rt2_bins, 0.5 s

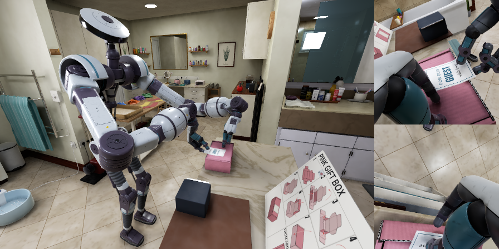R 608 21 75, 76 -3 -64, -59 37 -72, 12, tips 22 35 153, 23 81 155, 9 54 93. L 710 101 90, -20 0 -98, -8 100 1, 11, tips 21 -35 153, 23 -80 155, 9 -54 92. Base. Camera 835 -812 585, -34 86 -38, 93 36 -3

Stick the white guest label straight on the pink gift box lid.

0 129 127 129 128 128 128 229 128 128 128 128 128 128 128 128 128 128 128 128 128 128 128 232 128 128 128 128 128 128 128 128 128 128 128 128
